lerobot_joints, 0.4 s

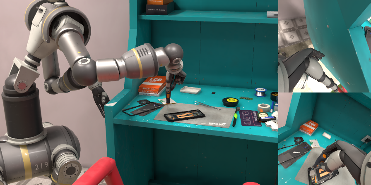R joints -2 71 46 96 111 -80 -41, 524 -484 871, -15 21 -97, 80 60 1, 14, tips 12 24 104, 20 52 106, 6 50 105, -9 37 47, -18 35 43. L joints 33 -1 -69 120 0 -85 132, 356 -233 728, -15 -90 -41, -48 -30 83, 81, tips 13 10 103, 18 -89 104, 3 -89 105, -11 -90 102, -24 -88 86. Torso joints 112. Camera -230 -1834 1407, 39 86 -34, 90 -43 -3
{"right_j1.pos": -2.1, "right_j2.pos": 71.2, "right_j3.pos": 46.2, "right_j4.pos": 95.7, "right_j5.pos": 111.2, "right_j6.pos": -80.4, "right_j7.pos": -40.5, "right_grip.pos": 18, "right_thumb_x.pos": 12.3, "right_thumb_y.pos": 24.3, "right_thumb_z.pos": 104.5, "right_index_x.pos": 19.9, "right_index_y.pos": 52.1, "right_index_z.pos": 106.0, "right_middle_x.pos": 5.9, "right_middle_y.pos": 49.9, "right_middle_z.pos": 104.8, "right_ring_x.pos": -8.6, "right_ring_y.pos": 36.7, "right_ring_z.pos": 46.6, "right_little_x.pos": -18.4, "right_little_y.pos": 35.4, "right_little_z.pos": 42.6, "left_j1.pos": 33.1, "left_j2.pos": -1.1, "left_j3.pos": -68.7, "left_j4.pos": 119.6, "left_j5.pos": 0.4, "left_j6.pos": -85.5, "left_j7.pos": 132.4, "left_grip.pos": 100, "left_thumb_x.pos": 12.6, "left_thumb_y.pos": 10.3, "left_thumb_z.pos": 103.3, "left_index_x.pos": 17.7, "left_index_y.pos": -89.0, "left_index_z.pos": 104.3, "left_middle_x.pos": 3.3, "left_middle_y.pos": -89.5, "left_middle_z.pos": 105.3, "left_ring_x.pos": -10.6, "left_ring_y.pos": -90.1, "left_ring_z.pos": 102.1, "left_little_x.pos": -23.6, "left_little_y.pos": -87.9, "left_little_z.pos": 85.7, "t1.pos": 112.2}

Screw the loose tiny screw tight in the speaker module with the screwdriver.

{"right_j1.pos": -7.6, "right_j2.pos": 62.1, "right_j3.pos": 54.7, "right_j4.pos": 107.5, "right_j5.pos": 95.8, "right_j6.pos": -71.0, "right_j7.pos": -13.1, "right_grip.pos": 0, "right_thumb_x.pos": 14.9, "right_thumb_y.pos": 35.4, "right_thumb_z.pos": 102.4, "right_index_x.pos": 18.5, "right_index_y.pos": 42.9, "right_index_z.pos": 102.4, "right_middle_x.pos": 4.9, "right_middle_y.pos": 49.0, "right_middle_z.pos": 104.9, "right_ring_x.pos": -8.7, "right_ring_y.pos": 36.8, "right_ring_z.pos": 46.3, "right_little_x.pos": -18.1, "right_little_y.pos": 35.4, "right_little_z.pos": 42.6, "left_j1.pos": 33.1, "left_j2.pos": -1.1, "left_j3.pos": -68.7, "left_j4.pos": 119.4, "left_j5.pos": 0.5, "left_j6.pos": -85.3, "left_j7.pos": 132.4, "left_grip.pos": 100, "left_thumb_x.pos": 12.6, "left_thumb_y.pos": 10.3, "left_thumb_z.pos": 103.3, "left_index_x.pos": 17.8, "left_index_y.pos": -89.0, "left_index_z.pos": 104.3, "left_middle_x.pos": 3.3, "left_middle_y.pos": -89.5, "left_middle_z.pos": 105.3, "left_ring_x.pos": -10.6, "left_ring_y.pos": -90.1, "left_ring_z.pos": 102.1, "left_little_x.pos": -23.6, "left_little_y.pos": -87.9, "left_little_z.pos": 85.7, "t1.pos": 112.8}
